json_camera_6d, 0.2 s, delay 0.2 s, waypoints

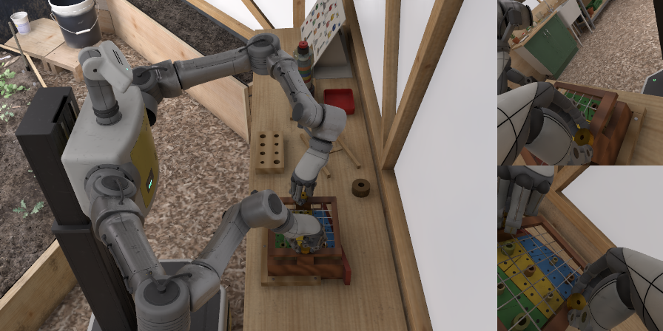R 145 213 1410, 6 73 68, 97 -22 15, 19, tips 16 35 134, 26 71 135, 7 70 135, -11 47 60. L 158 82 1546, 8 72 69, 59 -59 55, 19, tips 16 -34 133, 26 -69 135, 7 -70 135, -11 -46 60. Base. Camera 1268, -7 -72 -69
{"right": {"position": [0.145, 0.213, 1.410], "rotation": [-0.255, -0.652, 0.714, 0.965, -0.217, 0.146], "gripper": 0.019, "thumb": [0.016, 0.035, 0.134], "index": [0.026, 0.071, 0.135], "middle": [0.007, 0.070, 0.135], "ring": [-0.011, 0.047, 0.060]}, "left": {"position": [0.158, 0.082, 1.546], "rotation": [-0.807, -0.357, 0.471, 0.585, -0.594, 0.552], "gripper": 0.019, "thumb": [0.016, -0.034, 0.133], "index": [0.026, -0.069, 0.135], "middle": [0.007, -0.070, 0.135], "ring": [-0.011, -0.046, 0.060]}, "base": [0.000, 0.000, 0.000]}

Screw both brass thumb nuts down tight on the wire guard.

{"right": {"position": [0.145, 0.213, 1.410], "rotation": [0.484, -0.624, 0.614, 0.873, 0.288, -0.395], "gripper": 0.004, "thumb": [0.016, 0.048, 0.130], "index": [0.025, 0.062, 0.133], "middle": [0.006, 0.063, 0.132], "ring": [-0.011, 0.046, 0.060]}, "left": {"position": [0.158, 0.085, 1.544], "rotation": [-0.167, -0.672, 0.721, 0.983, -0.167, 0.072], "gripper": 0.004, "thumb": [0.017, -0.048, 0.129], "index": [0.025, -0.060, 0.133], "middle": [0.007, -0.062, 0.133], "ring": [-0.011, -0.046, 0.061]}, "base": [0.000, 0.000, 0.000]}
